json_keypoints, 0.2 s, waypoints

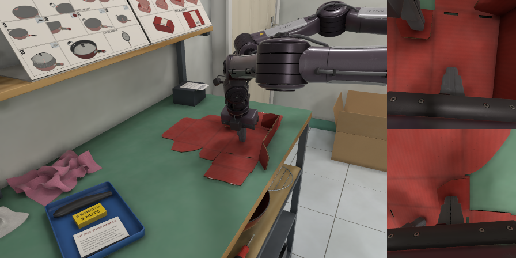R 630 -75 23, -2 25 -97, 7 -96 -25, 0. L 562 6 17, 2 -35 -94, -100 -5 0, 0. Base. Camera 207 863 512, 48 -75 -44, -85 -52 -5
{"right": {"points": [633.1, -105.7, 139.3, 629.8, -65.7, 25.8, 631.2, -85.0, 20.7]}, "left": {"points": [560.2, 47.7, 129.8, 552.2, 5.3, 17.4, 572.1, 6.4, 17.3]}, "base": [0.0, 0.0, 0.000]}

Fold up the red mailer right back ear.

{"right": {"points": [633.3, -104.6, 129.3, 629.6, -60.8, 16.9, 631.3, -84.9, 10.3]}, "left": {"points": [559.3, 47.7, 119.9, 550.6, 5.7, 7.4, 570.6, 6.7, 7.2]}, "base": [-0.5, -0.1, 0.000]}
